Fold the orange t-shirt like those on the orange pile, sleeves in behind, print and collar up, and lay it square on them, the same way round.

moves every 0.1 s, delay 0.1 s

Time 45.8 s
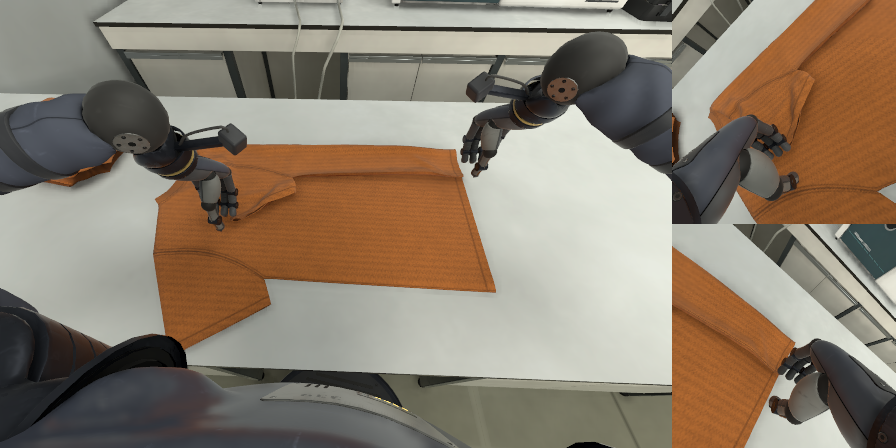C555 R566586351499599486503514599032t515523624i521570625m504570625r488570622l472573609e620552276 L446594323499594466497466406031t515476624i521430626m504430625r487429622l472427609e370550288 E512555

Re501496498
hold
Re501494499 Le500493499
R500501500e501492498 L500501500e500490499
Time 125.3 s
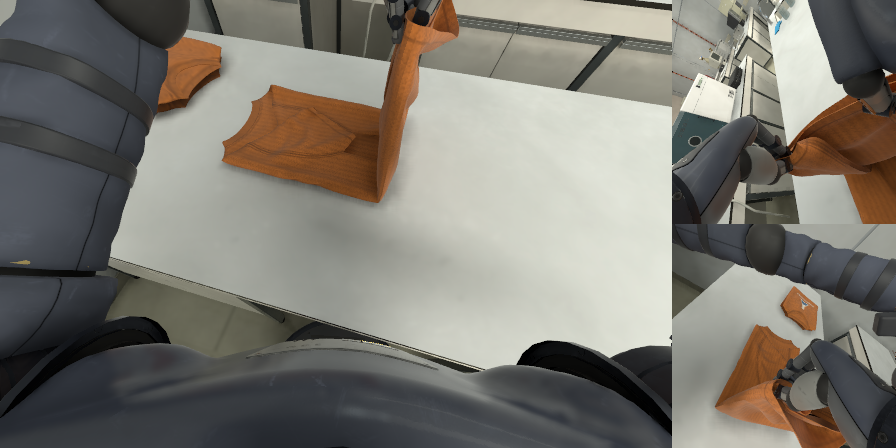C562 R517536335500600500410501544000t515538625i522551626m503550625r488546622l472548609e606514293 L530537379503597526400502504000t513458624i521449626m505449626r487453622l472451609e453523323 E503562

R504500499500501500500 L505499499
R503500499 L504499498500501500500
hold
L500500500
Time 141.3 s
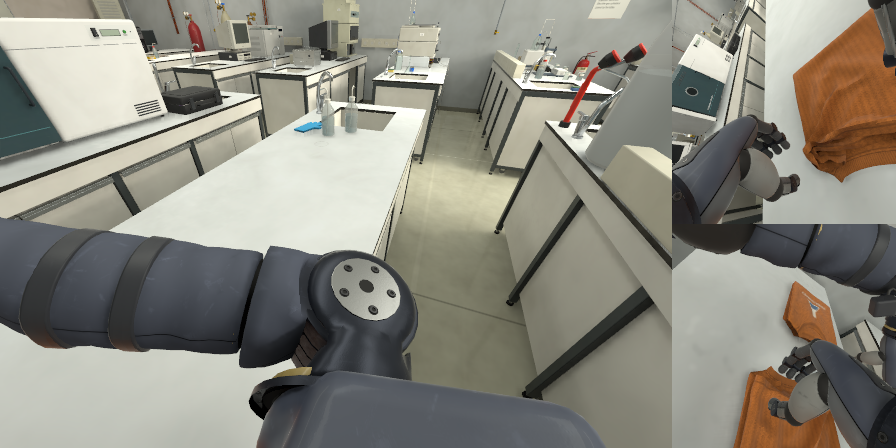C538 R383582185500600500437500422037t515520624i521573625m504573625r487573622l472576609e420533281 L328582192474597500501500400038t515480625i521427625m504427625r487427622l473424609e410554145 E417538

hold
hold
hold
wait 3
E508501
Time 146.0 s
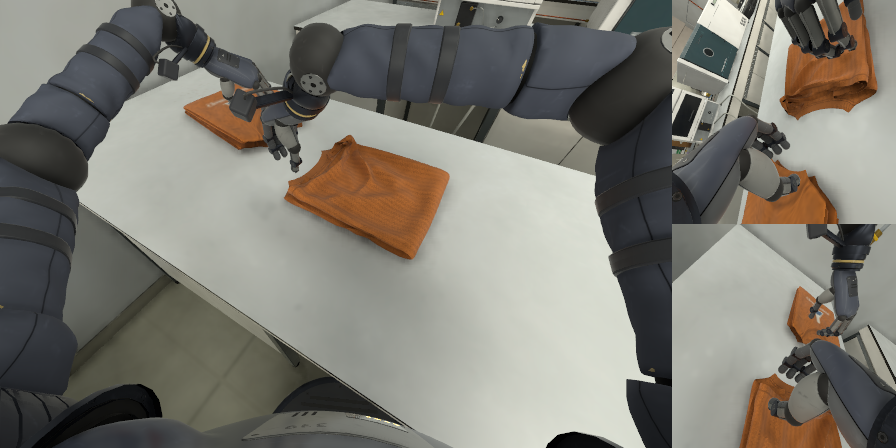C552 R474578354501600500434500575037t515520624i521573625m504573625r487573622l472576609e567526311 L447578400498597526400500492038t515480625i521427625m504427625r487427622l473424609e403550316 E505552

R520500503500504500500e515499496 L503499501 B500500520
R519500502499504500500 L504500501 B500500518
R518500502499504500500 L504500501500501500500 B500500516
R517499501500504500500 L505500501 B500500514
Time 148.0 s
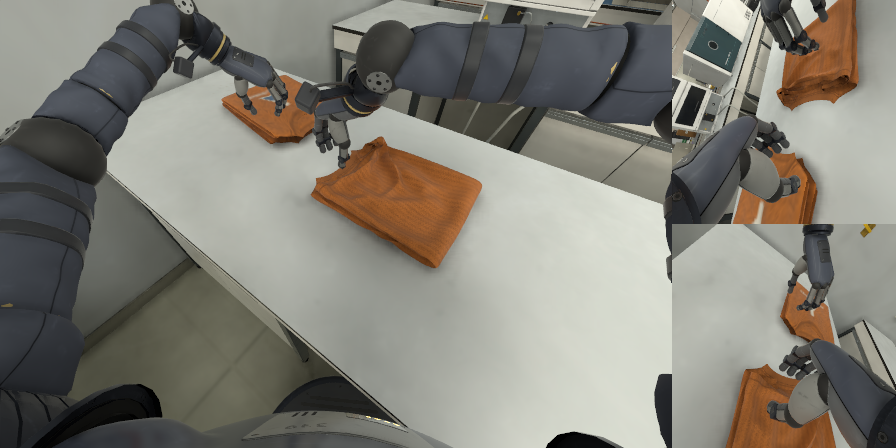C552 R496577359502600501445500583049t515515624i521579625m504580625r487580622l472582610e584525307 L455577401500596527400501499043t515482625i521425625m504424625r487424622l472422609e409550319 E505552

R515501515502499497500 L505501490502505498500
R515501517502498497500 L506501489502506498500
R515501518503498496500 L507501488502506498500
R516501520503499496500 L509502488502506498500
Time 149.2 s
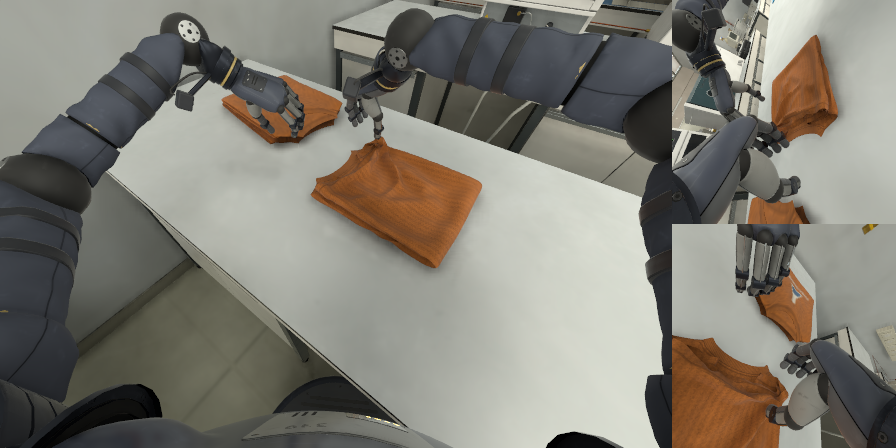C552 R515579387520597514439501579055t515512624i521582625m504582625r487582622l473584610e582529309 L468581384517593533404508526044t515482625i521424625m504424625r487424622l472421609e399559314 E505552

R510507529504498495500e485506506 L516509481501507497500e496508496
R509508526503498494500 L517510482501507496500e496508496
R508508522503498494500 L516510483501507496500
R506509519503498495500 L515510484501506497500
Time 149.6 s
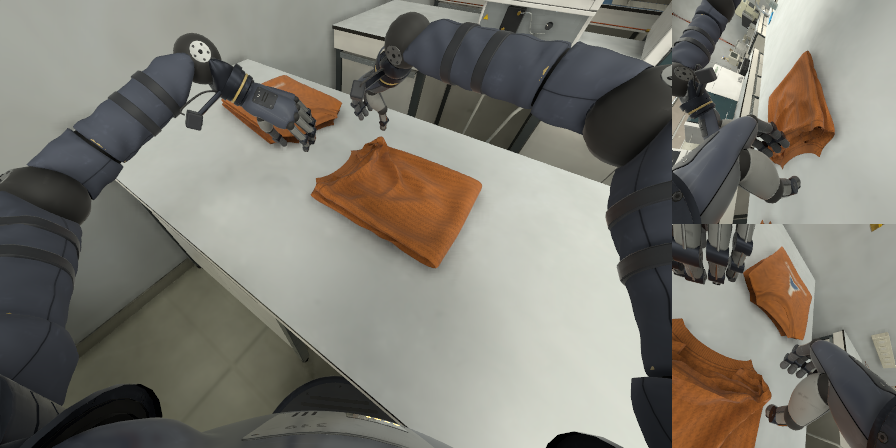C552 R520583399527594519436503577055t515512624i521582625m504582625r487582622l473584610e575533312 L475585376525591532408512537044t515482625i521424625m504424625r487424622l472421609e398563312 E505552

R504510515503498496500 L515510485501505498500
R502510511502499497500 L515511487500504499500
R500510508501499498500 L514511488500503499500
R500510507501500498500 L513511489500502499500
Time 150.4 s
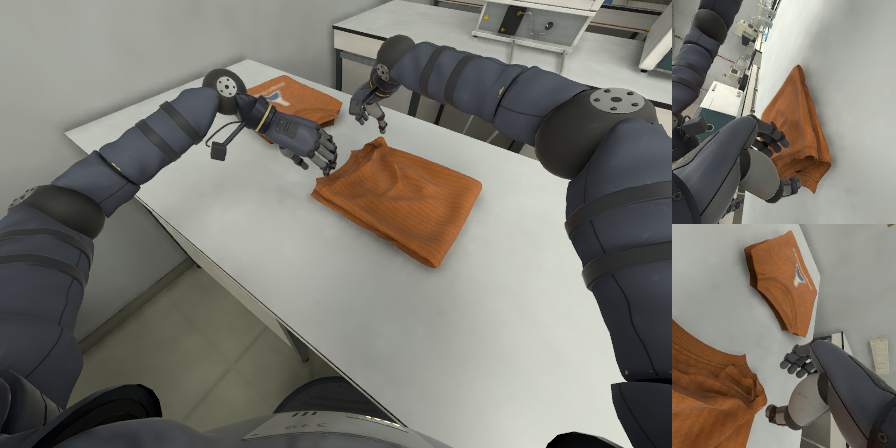C552 R521591408533591523434505575055t515512624i521582625m504582625r487582622l473584610e567539314 L486593366531590530412516544044t515482625i521424625m504424625r487424622l472421609e399570311 E505552

hold
L500500499
R500500499
R500503499 L500502500
R500506500 L500505500
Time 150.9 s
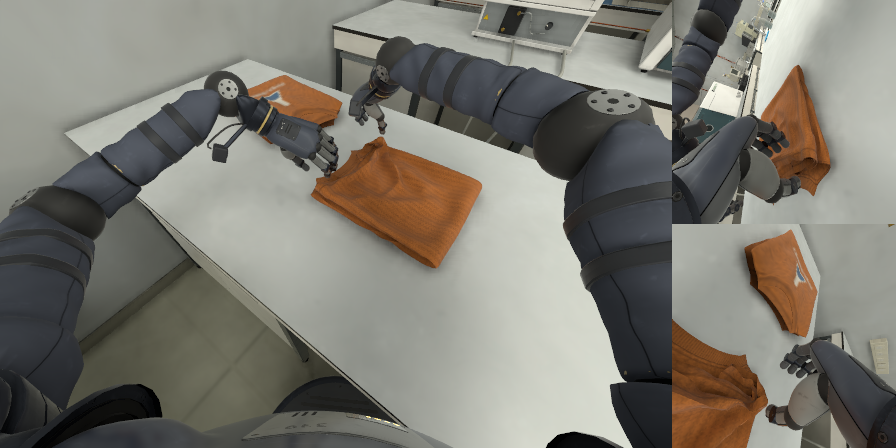C552 R521591408533591523434505575055t515512624i521582625m504582625r487582622l473584610e567540314 L486594366531590530412516544044t515482625i521424625m504424625r487424622l472421609e399570310 E505552

R500509500 L501508500
R500510500 L501509501
R501511499 L501509501
R501512499 L500510500
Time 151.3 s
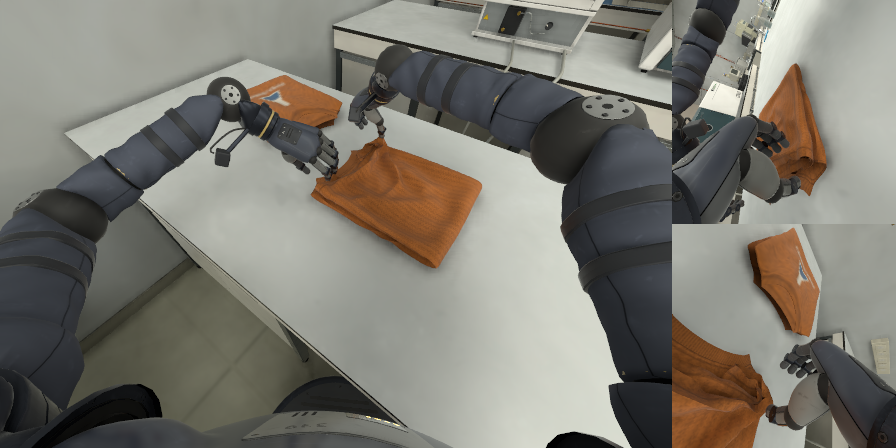C552 R521595408533591523434505575055t515512624i521582625m504582625r487582622l473584610e567541315 L487597366531590530412516544044t515482625i521424625m504424625r487424622l472421609e399572310 E505552

R501512500500500499500 L500511500
R500513500 L500511500
R499513500 L501511500
R500512500e499503500 L501511501e499501499
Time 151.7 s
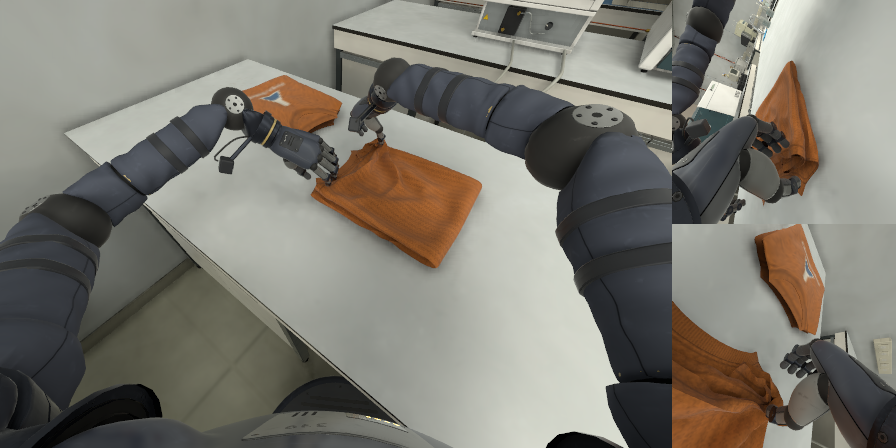C552 R521600408534591523435506575055t515512624i521582625m504582625r487582622l473584610e567544315 L487601366531590530412516544044t515482625i521424625m504424625r487424622l472421609e399574310 E505552

R501511500 L500509501501501500500
R500510500 L500507500
R500509499 L500508499500500500500
R500507499 L500507500
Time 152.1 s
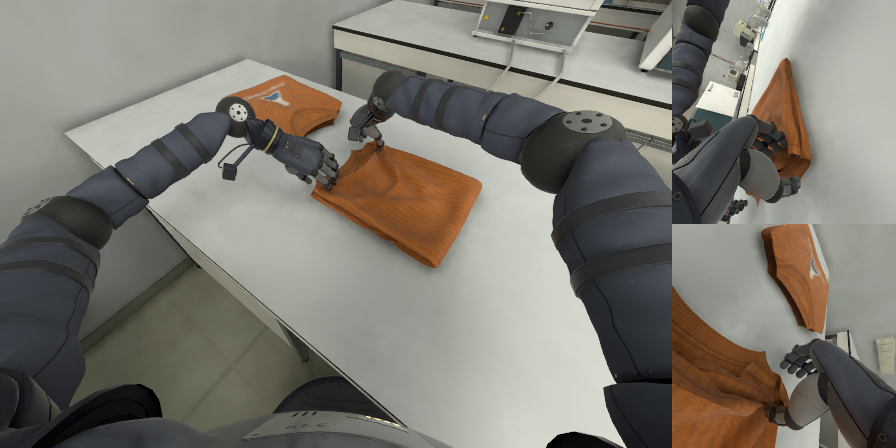C552 R521605408534591523435506575055t515512624i521582625m504582625r487582622l473584610e566546315 L487605367531590530412515545044t515482625i521424625m504424625r487424622l472421609e399574309 E505552

R500504500
L501501500
R500500500 Li500499500
hold
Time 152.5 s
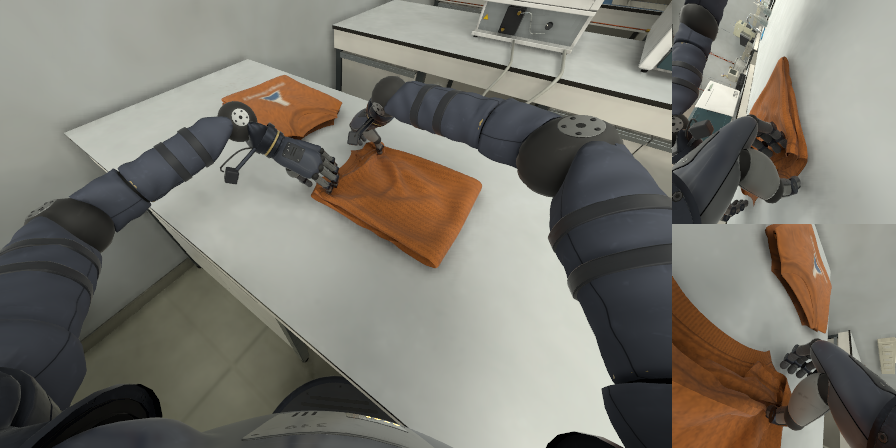C552 R521607408534591523434506575055t515511624i521582625m504582625r487582622l473584610e566547315 L487607367531590530412516545044t515483625i521424625m504424625r487424622l472421609e399575309 E505552

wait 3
R500501500t501501500 L500501500i499500501
hold
R500501500 L500501500
R500501500 L500501500
R500502500 L500502500
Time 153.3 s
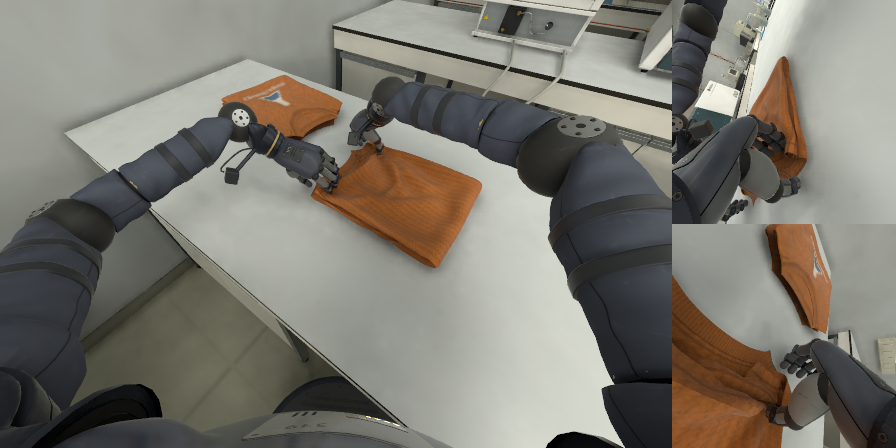C552 R521607408534591523435506575055t515512624i521582625m504582625r487582622l473584610e566547315 L487607367531590530412516545044t515483625i520424626m504424625r487424622l472421609e399575309 E505552

L500502500i501500500
R500502500 Li501500499
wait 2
L500501500
Rt501501501
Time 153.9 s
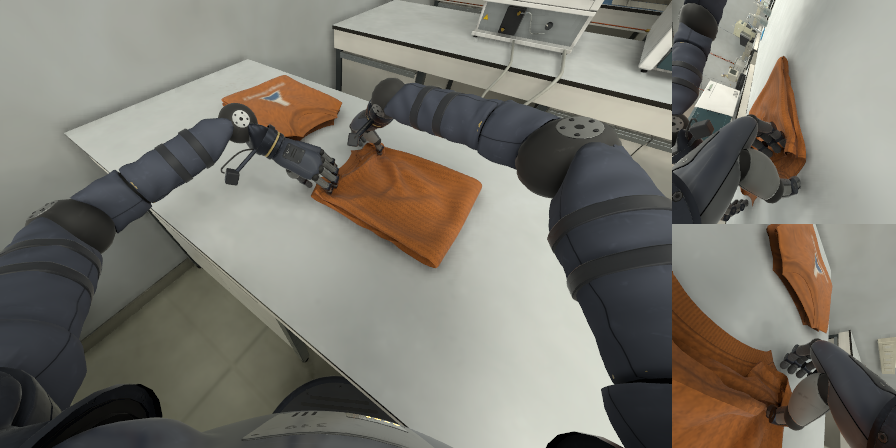C552 R521608408534591523435506575055t514512624i521582625m504582625r487582622l473584610e566547315 L487608367531590530412516545044t515483625i521424625m504424625r487424622l472421609e399576309 E505552

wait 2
Rt502501500 Li501501500
L500501500
R501502501 L500502501
Li500501501
Rt502500500
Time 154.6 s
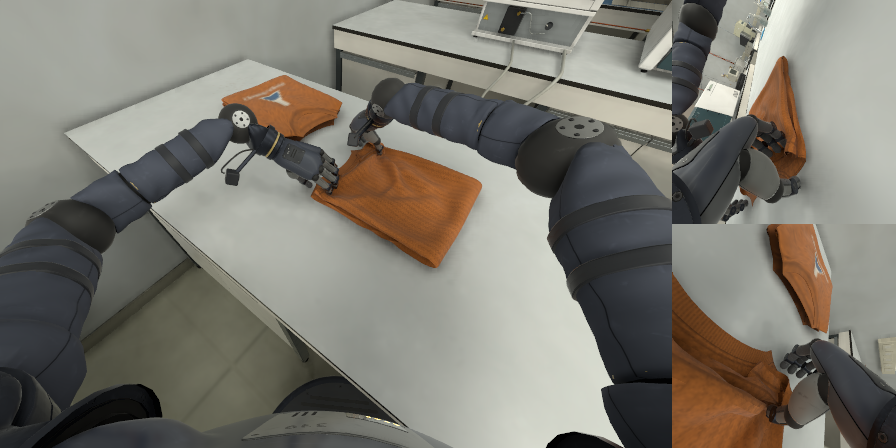C552 R521608408534591523435506575054t514512625i521582625m504582625r487582622l473584610e566548315 L487608367531590530412516545044t515482624i521424625m504424625r487424622l472421609e399576309 E505552

R501503501t503500500 L501502500
L501503501
hold
R501503501
L500502501
hold
R501503501 L500503501i500500499
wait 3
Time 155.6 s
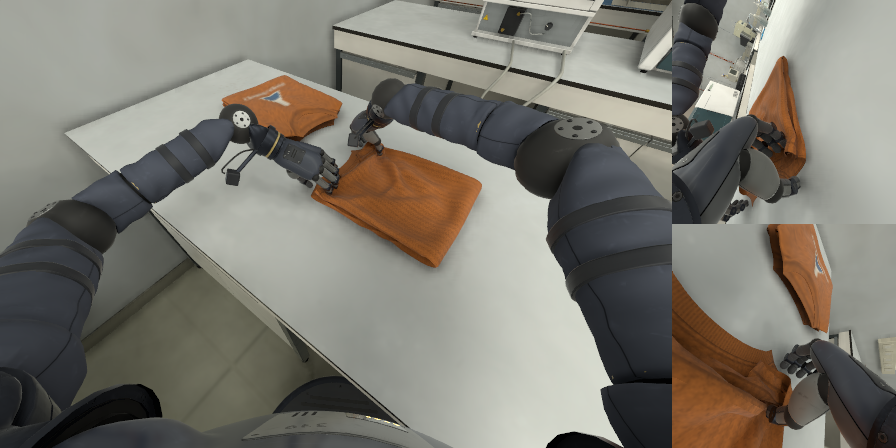C552 R521608408534591523435506575055t515512624i521582625m504582625r487582622l473584610e566548316 L487608367531590530412516545044t515482624i521424625m504424625r487424622l472421609e400576309 E505552

Rt501505500i500495500m500495500r500495500l500497500 L501503501t501495500i500504500m500505500r500506500l500504500
R502503500 L502503500499500499500
R503503499i500495500r500495500l500497500 L503502500498500498500m500505500r500506500l500505500
R504503498t501505500i500495500m500495500r500495500l500497499 L502502500498500498500t501495500i500504500m500505500r500506500l500505500
R503503498t501504500i500495500r500495500 L503502500499500498500i500504500m500505500r500506500l500505500
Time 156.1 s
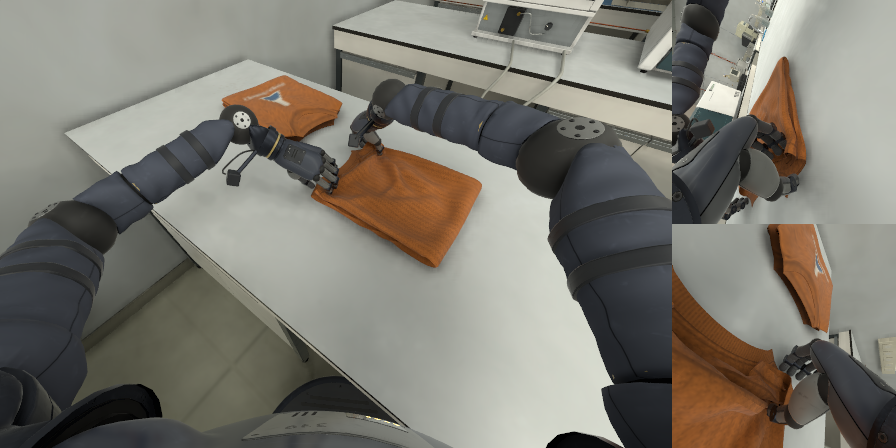C552 R522608408534591523435506575048t514514624i521577625m504577625r487578622l473581610e567548316 L488608367533590529412517545036t514479624i521427625m504428625r487430622l472425609e400577309 E505552

R503503499t501504500i500495500m500496500r500495500l500497500 L503502500499500498500t501496500m500505500r500506500l500505500
R504503499t501504500i500495500m500496500r500494500l500495500 L503502500498500497500t501495500i500504500m500505500r500506500l500505500
R504502499499500500500t501504500i500495500m500496500r500494500l500494500 L502502500498500496500m500505500r500506500l500505500
R503502499t502504500i500495500m500496500r500494500 L503503499498500496500t501495500i500503501m500505500r500506499l500505500
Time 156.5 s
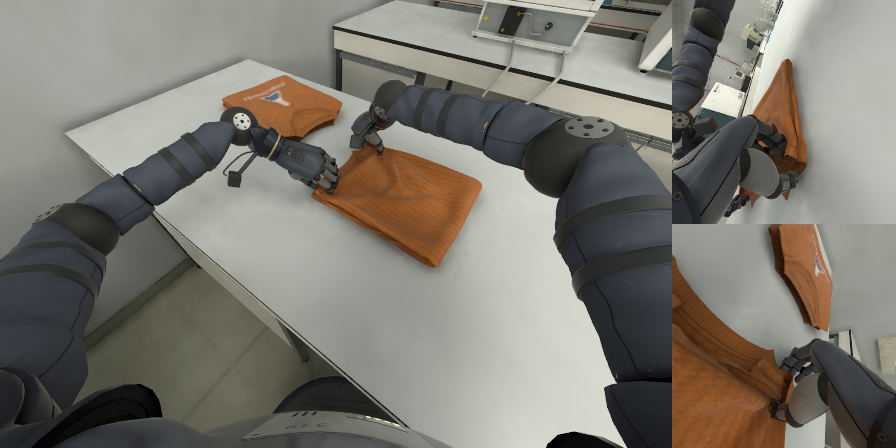C552 R523608406534591523434506575038t513519624i521571625m504572625r487571622l473577609e569547315 L489608366536589527413521544027t514474624i521431625m504434625r487437622l472432609e400578309 E505552

R503502499499500499500t501504500i500495500m500496500r500494500l500495500 L503503499497500496500t501495500i500503501m500505500r500506499l500505500
R503502499t501504500i500495500m500496500r500494500l500495500 L503502499498500496500t501495500i500504500m500505500r500506500l500506500
R503502498499500499500t501504500i500495500m500496500r500494500l500495500 L503501499499500497500t501495500i501506500m500505500l500506500
R504502498t501504500i500495500m500496500r500494500l500495500 L503501500t501495500i501506500m500505500r500505500l500506500
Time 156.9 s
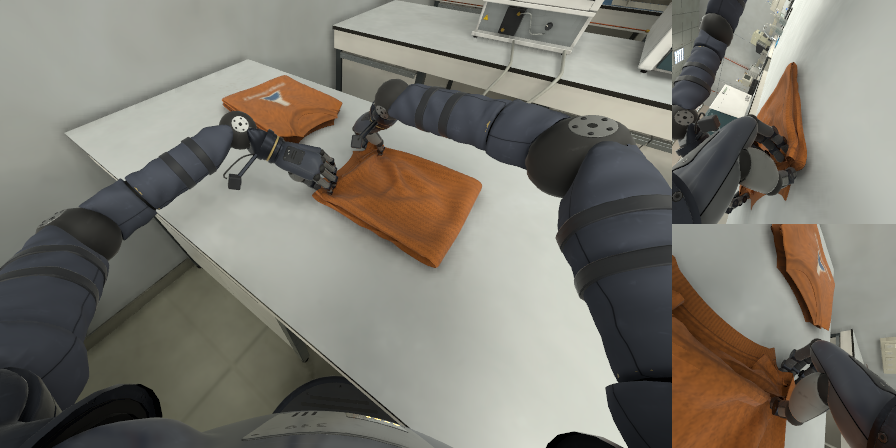C552 R523608406535591522435508575028t514523624i521565625m504567625r487564622l473570609e569547315 L490608365541588525414528543016t514469624i520435626m504441625r487444621l472438609e400580308 E505552

R504502498499500499500t501504500i500495500m500496500r500494500l500495500 L504501500t501495500i500505500m500505500r500506500l500506500
R503502498498500499500t501504500i500494499m500496500r500494500l500496500 L504501499t501494500i500507500m500506500r500506500l500506500
R502502499498500499500t501504500i500493499m500495500r500494500l500496500 L504501499t501493500i500507500m500506500l501506500
R502502499498500499500t501504500m500495500r500494500l500496500 L503501499t501493499i500508499m500506499l501505500
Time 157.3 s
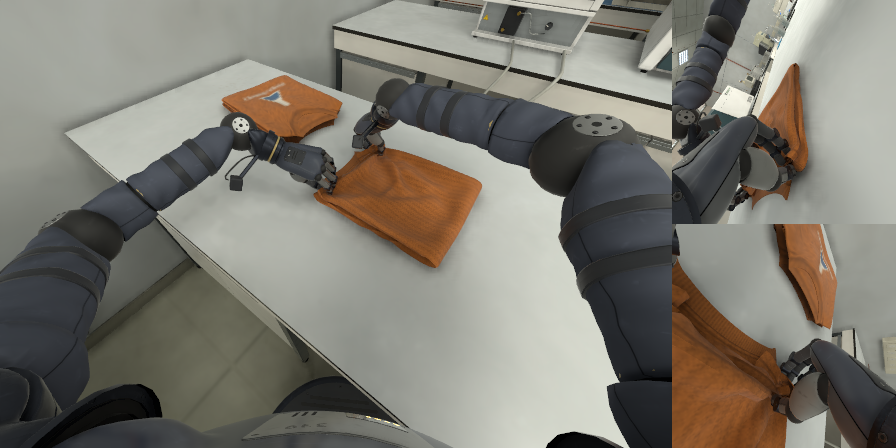C552 R524608404537591520435510575020t514527624i521561626m504563625r487556622l473564609e570546315 L491608365542587525415529543007t514465625i521440626m504447626r487451622l472446610e400580308 E505552

R503502498498500498500t501505500i500495500m500495500r500494499l500496500 Lt501491499i500509498m500505499
R503502498t502505500i500495500m500495500r500494499l500496500 Lt502489497
R503501498t502506500i500494500m500495500l500496500 Lt504475491i499514495m501507497
R504502498t502507500i500493499m500495500l500496500 L501503501t506463482i498521491m502511494
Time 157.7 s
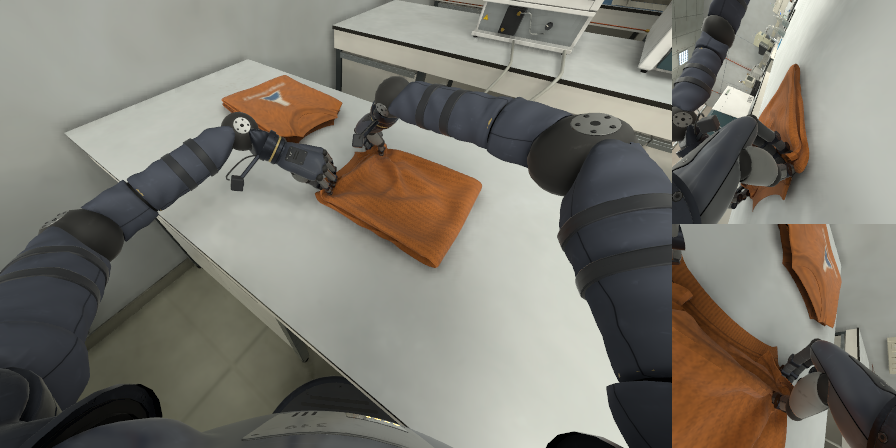C552 R525608404539590518435513575012t513530624i521556626m504557625r487549622l472559609e569546315 L492607365542587525415529543002t513464626i522444627m503450627r487453622l473451610e401580308 E505552

Rt501507500i500493499m500494500l500495500 Lt506460479i498523489m502512493
R503503499t501507500i500493498m500494500l500495500 Li498521490
R502503500499500500500t501504499m500494499l500495500
Rt502512497i499494498m500497498l500495500
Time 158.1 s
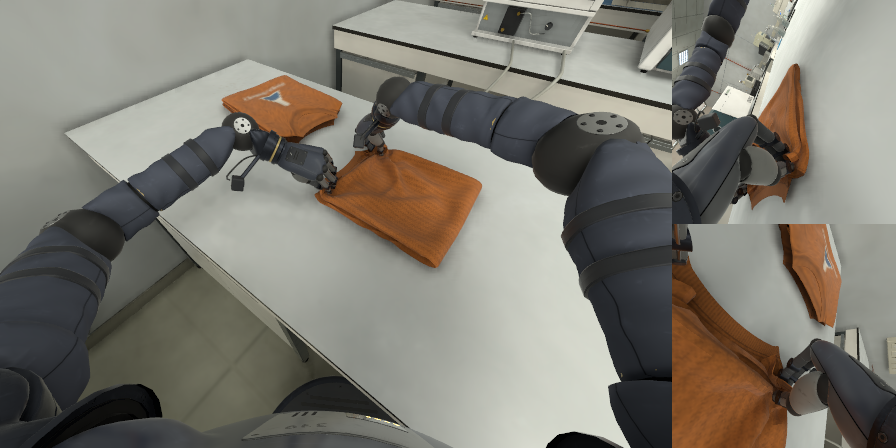C552 R526608403539590518435513575004t513532625i521552626m504552626r487547621l472554609e571546315 L492608365542587525415529543000t514459625i520446626m504449627r487453622l473451610e401580308 E505552

R502503500t504526491i498486495m501493496
Rt506538483i498480491m501490495
Rt507540480i498478489m501489494
R503503501 L501504500
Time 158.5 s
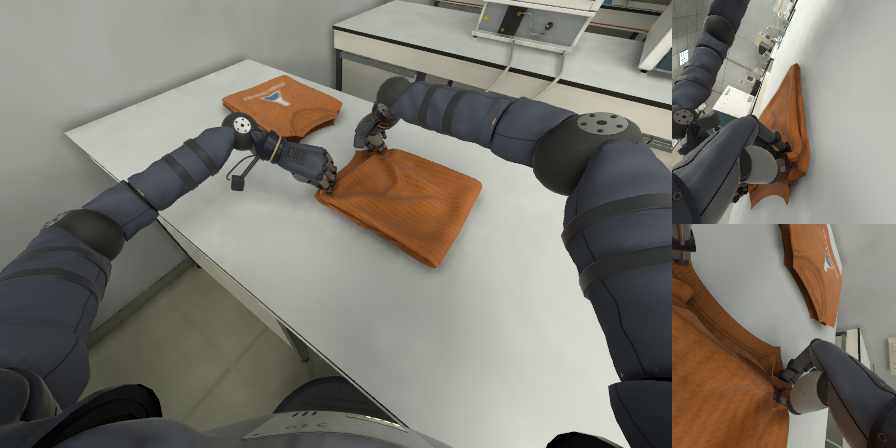C552 R526608403538591518435513574001t513535625i520551626m504551626r487547621l472549609e571546315 L492607365542587525415529543000t514454623i523444627m504457623r487453622l473451610e401580308 E505552

Ri498478489
hold
R502503500
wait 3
Lt505469482
hold
R502502500 L500502500
R502499500 L501500499
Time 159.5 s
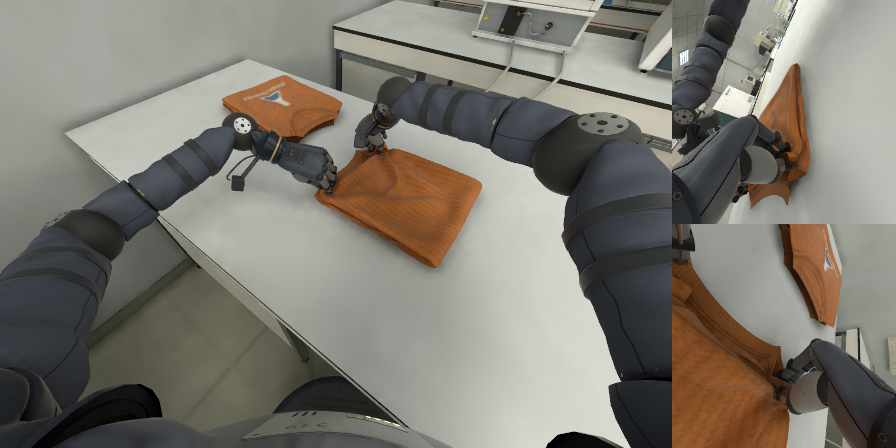C552 R526608403538591518435513574000t513536625i521551626m504552626r487547621l472549609e571546315 L492607365542587525415529543000t514454623i523444627m504457623r487453622l473451610e401580308 E505552

R502497501500500500500 L501497499500501502500
R502495501 L501495500
R502492500 L501493500501500502500
R502490499501500501500 L501491499
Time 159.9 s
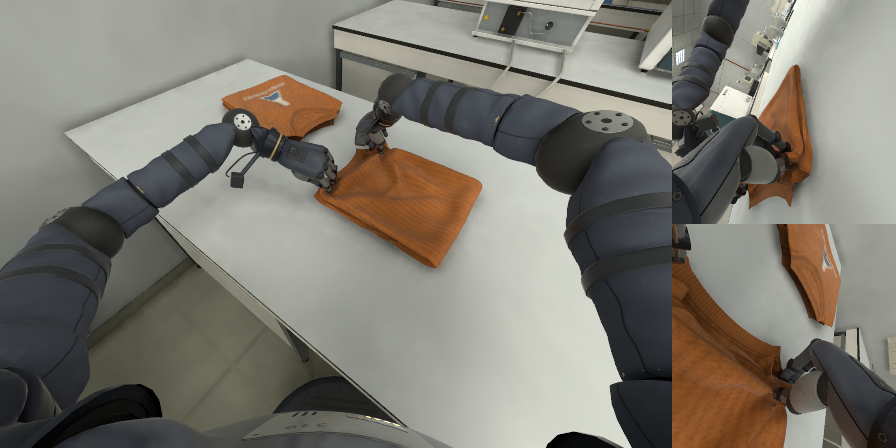C552 R526606403538591518435513574000t513536625i521551626m504552626r487547621l472549609e571545314 L492606364541588524414528544000t514454623i523444627m504457623r487453622l473451610e401579309 E505552

R501490500 L501490499501500502500
R500490500 L501490499501500502500
R500491500 L501490499501500502500
R500491500 L500490499501500502500
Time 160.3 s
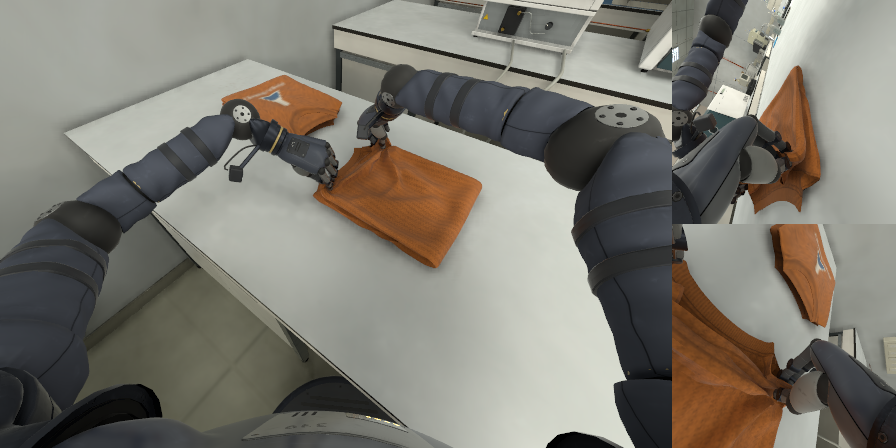C552 R526602403538591519434512575000t513536625i521551626m504552626r487547621l472549609e572543314 L492602364538589526414524544000t514453623i523444627m504457623r487453622l473451610e401577309 E505552

R501491500 L500491499
R501491499501501501500 L501492499501500501500
R500493499 L501492500501500502500
R500494500 L501493500
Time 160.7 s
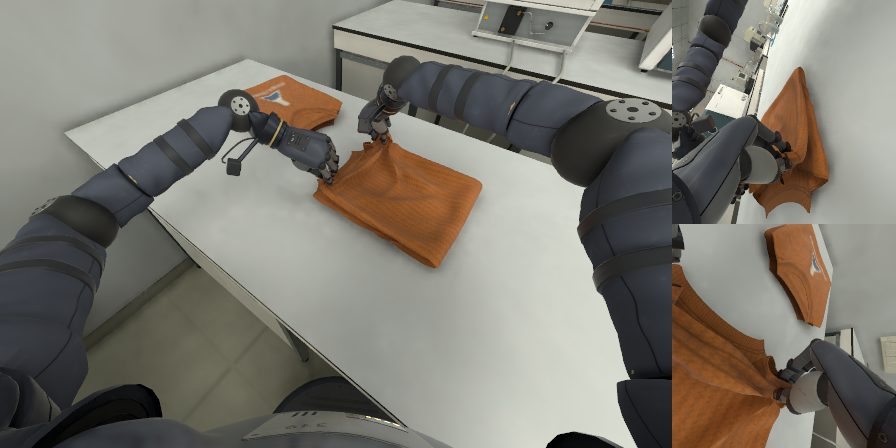C552 R527598403537591519435511575000t513536625i521551626m504552626r487547621l472549609e573541313 L492598364536589527413522544000t514453623i523444627m504457623r487453622l473451610e401575310 E505552

R500496500
R500498500 L500499499
hold
hold
L500500500
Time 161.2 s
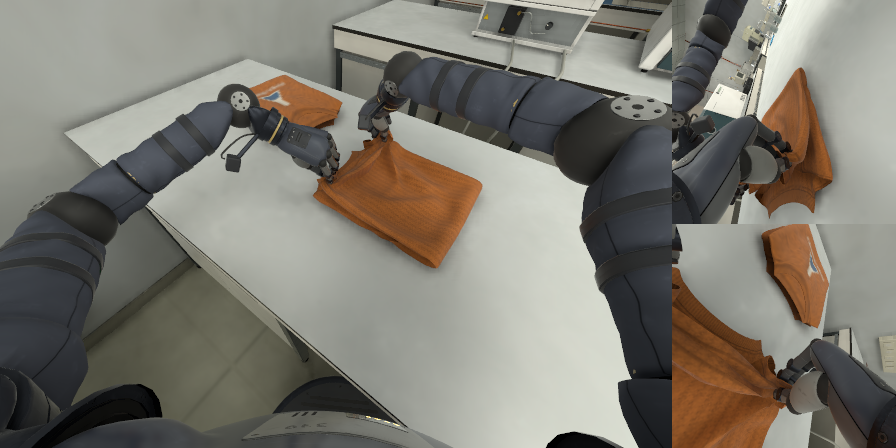C552 R527597403537591519435511575000t513536625i521551626m504552626r487547621l472549609e573541313 L492597364535590527413521544000t514453623i523444627m504456623r487453622l473451610e401573311 E505552

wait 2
R500502500499500501500 L500502500499500501500
R500505501499500502500 L500504500499500502500
R499507502499500503500 L500506500498500503500
R499507502498501503500 L499508500498500504500
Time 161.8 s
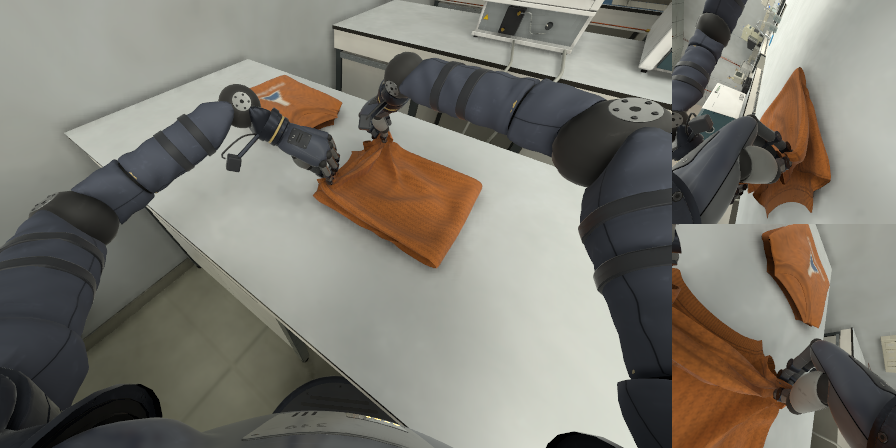C552 R527598403536592518435510575000t513536625i521551626m504552626r487547621l472549609e573542314 L492598364534590526413520544000t514453623i523444627m504456623r487453622l473451610e401573311 E505552

R499508502497501503500 L499508501497499504500
R499509501498501504500 L499508501497499504500
R499508502498501504500 L499508500497500504500
R500507502498501504500 L500508500498500504500
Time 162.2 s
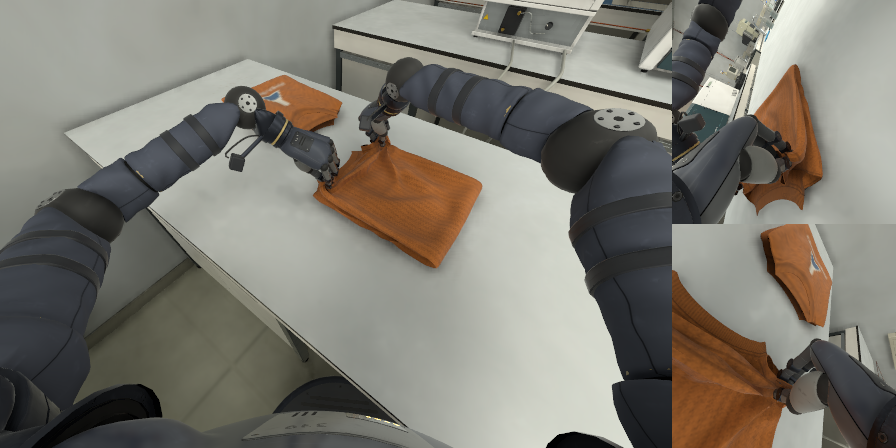C552 R526601404531594515435509576000t513536625i521551626m504552626r487547621l472549609e573545314 L492601364528593523411517543000t514453623i523444627m504456623r487453622l473451610e403573312 E505552

R500507501498500503500 L500507500498499503500
R500505501499500502500 L499505500498499502500
R499503500499500501500 L499503500
L500501500
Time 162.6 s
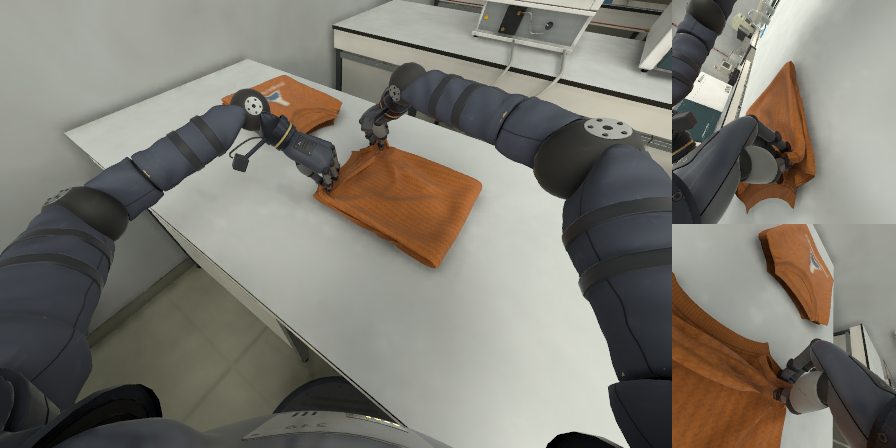C552 R526604404527596512435509576000t513536625i521551626m504552626r487547621l472549609e572547314 L491604364524595520410514542000t514453623i523444627m504456623r487453622l473451610e404573313 E505552

hold
hold
R500499501500501500500t506534484i498482492m501491495r500503501l499503501 L499499500t505474486i496520491m500502498r500497500l499498500
R499498503499501501500t503512495i499503500m500507499r499512502l497514502 L498499500499500500500t502496497i498504497m499492501r500489501l497488501e499495501
R498498503t502485500i500524501m500520500r498529501l499527502 L497498501498500500500t500520502i497486500m498472505r498472502l498476501
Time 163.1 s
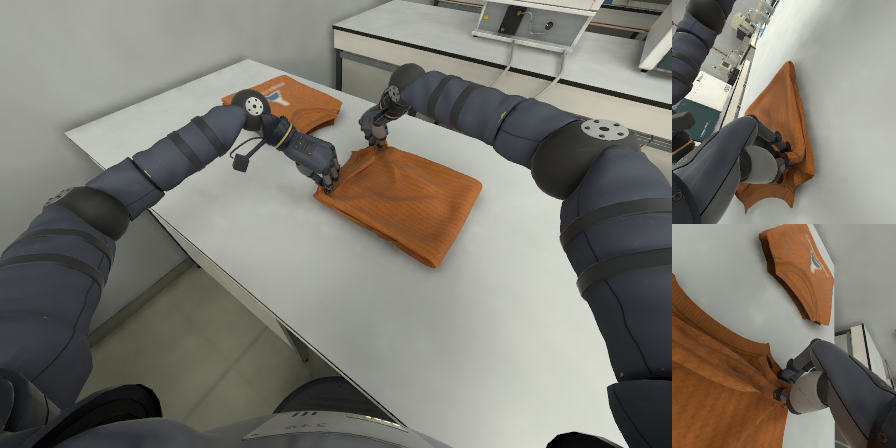C552 R525605404527596511436509576001t513536625i521551626m504552626r487547621l472549609e571548314 L491605364524595520410514542000t515453623i525445627m504456623r487452622l473451609e404573313 E505552

R498499503499500501500t502476500i501529499m500524500r499527500l501528500 L497498501t501528503i495479500m499473503r499475500l500475500
R498498503t501469500i501530498m500518499r501518499 L497498501499499500500t501533503i497481498m499476502r501483499l502483499
R498498502499501501500t500484500i500513498m500513499r502510499 L497498501499499500500i497487498m502486498r502493498l502492499
R499498502499501500500t500495500i500503500r501506499l501505499 L497498501498500500500t500508499i498495499m502492499l501496499
